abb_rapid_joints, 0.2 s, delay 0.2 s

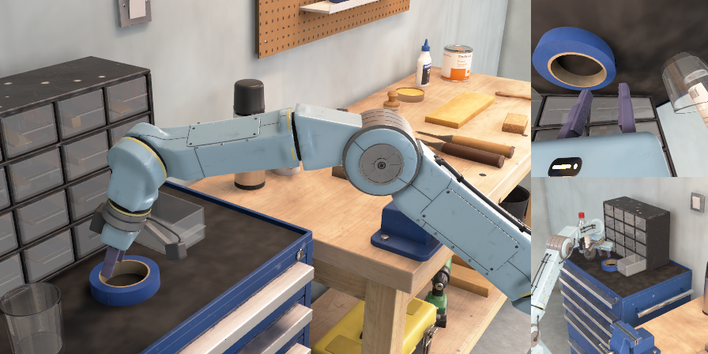R joints -28 45 3 56 -20 69 -17, 670 357 72, 29 20 -94, -48 88 4, 40. Torso joints 466. Base. Camera -22 890 606, 54 -73 -41, -80 -60 0
MoveAbsJ [-28.5,45.1,3.1,56.2,-19.6,68.6,-16.8], vmax, fine, tool0;
g_MoveTo 40.0;
Set_torso [466.4];
Set_base [0.0,0.0,0.0];

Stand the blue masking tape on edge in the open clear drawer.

MoveAbsJ [-29.4,45.3,2.5,58.3,-20.5,65.6,-16.3], vmax, fine, tool0;
